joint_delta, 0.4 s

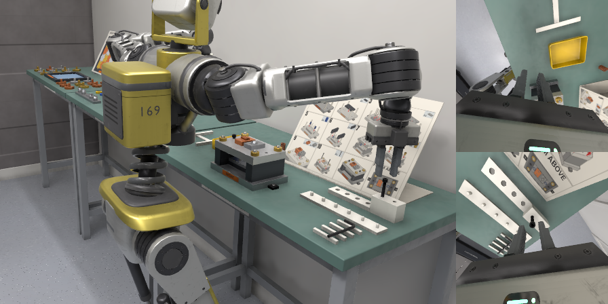R joints 115 55 -123 99 -78 77 -26, 455 -301 114, 0 0 -100, 90 -44 0, 27. L joints 132 87 -114 140 -75 100 121, 263 301 177, 1 0 -100, 92 -39 1, 21. Torso joints 422. Base. Camera -422 -959 488, 51 80 -32, 85 -52 4

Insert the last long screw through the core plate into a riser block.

R485498497497491485500500 B500500500
